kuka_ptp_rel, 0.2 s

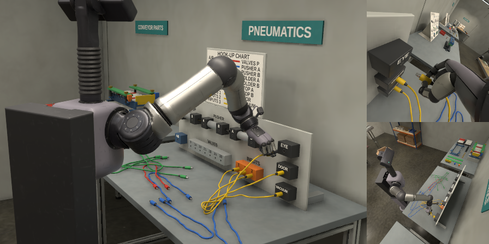R joints 138 34 15 92 98 78 -20, 508 -379 1045, 29 -17 -94, -52 -85 0, 2, tips 15 28 90, 16 49 92, 5 37 53, -8 36 48. Torso joints 825. Base. Camera -835 -832 1488, 84 50 -23, 51 -86 1

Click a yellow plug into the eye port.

PTP_REL {A1 -0.41, A2 -0.26, A3 0.05, A4 -0.40, A5 -0.23, A6 -0.15, A7 -0.22}
GRIP(0.0)
